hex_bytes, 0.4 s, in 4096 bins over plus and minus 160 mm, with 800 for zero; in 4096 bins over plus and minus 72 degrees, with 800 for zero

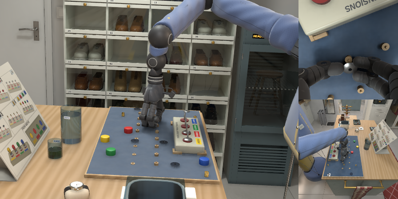R 41 597 1633, 0 100 0, -43 0 -90, 16, tips 0 -19 157, 15 18 159, -15 20 159. Camera 610, 1 29 96, 100 -4 0

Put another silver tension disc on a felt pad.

8058017D1800800800FF18008008008007EE7FF800800800
